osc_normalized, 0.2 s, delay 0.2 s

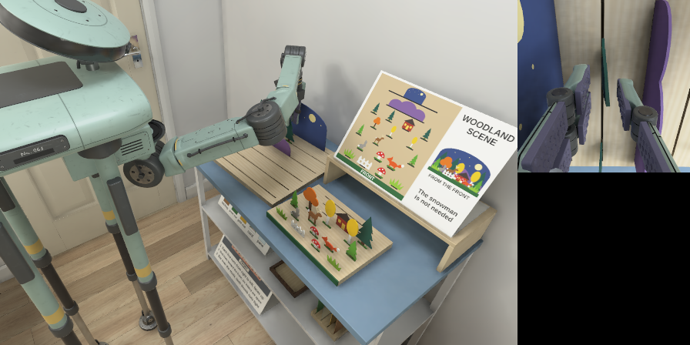R 795 33 123, 0 0 -100, -100 -9 0, 24. Base. Camera 3 -839 824, 46 62 -63, 81 -59 1

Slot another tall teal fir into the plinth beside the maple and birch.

[0.009, 0.002, -0.031, 0.000, 0.000, 0.000, 0.60, 0.000, 0.000, 0.000]
